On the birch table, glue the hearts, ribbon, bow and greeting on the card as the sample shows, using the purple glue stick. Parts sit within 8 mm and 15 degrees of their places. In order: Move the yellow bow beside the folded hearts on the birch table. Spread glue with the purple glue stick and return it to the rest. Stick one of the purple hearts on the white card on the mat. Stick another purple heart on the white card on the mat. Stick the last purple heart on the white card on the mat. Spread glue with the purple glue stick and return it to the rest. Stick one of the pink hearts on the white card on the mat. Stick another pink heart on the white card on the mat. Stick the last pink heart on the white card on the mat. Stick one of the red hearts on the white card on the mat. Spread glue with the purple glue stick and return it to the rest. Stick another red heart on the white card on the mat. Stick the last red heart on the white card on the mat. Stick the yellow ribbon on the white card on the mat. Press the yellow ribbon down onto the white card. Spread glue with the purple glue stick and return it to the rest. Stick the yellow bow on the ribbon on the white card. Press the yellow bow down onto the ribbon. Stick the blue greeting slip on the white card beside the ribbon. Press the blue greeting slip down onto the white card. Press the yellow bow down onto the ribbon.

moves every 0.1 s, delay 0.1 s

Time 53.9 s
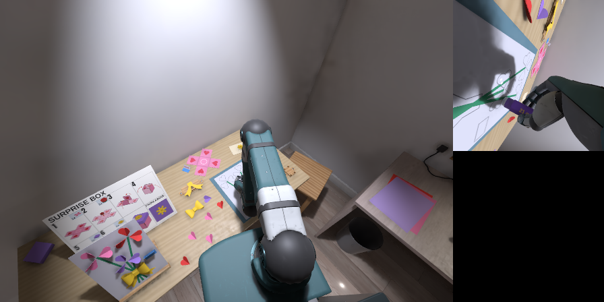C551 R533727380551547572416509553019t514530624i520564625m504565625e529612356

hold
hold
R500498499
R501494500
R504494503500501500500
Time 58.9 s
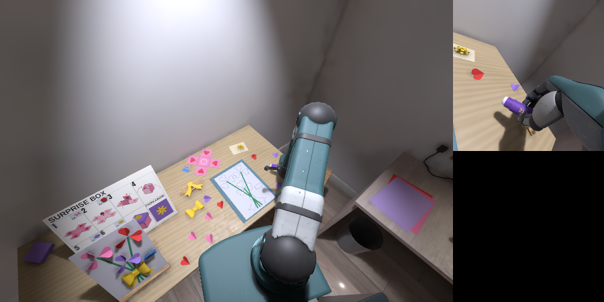C551 R582722400498598520546483587019t516530624i521564625m504564625e567589346

R541509507503526518500
R530516505503518512500
R517522502502510506500
R507525500500504502500
R503522499500501500500
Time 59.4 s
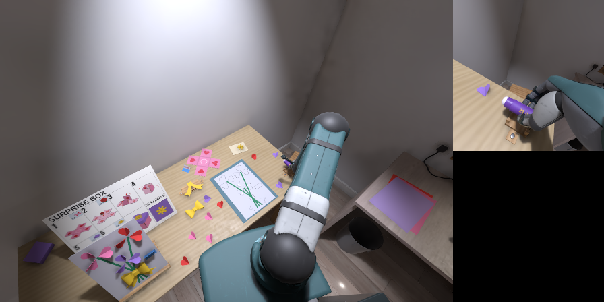C551 R599728405479593529579499561019t516530624i521564625m504564625e576597345

R502517499
R501511499
R500507499500500500500
hold
hold
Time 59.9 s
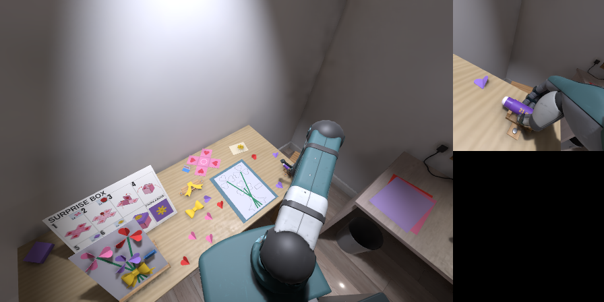C551 R600736404479593529580499561019t516530624i521564625m504564625e578604346

hold
Rt500509498i500493498m500497499
Rt500499500i500499500m500499500
Rt500498500i500502500m500502500
Rt500496500i500504500m500504500
Rt500490500i500510500m500510500
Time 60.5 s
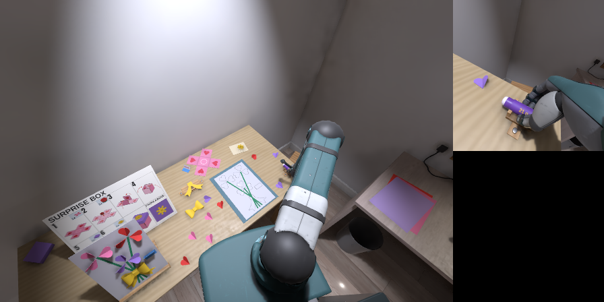C551 R600736404479593529580499560022t516528624i521565626m504566626e578604346

Ri500510500m500510500
Ri500506500m500506500
hold
hold
hold
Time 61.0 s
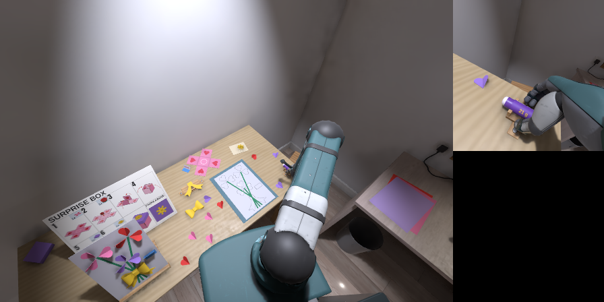C551 R600736404479593529580499561042t515519624i521575626m504576626e578604346

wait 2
R500499500
R500497500
R500492500
R500486500
R500479500
R500473500
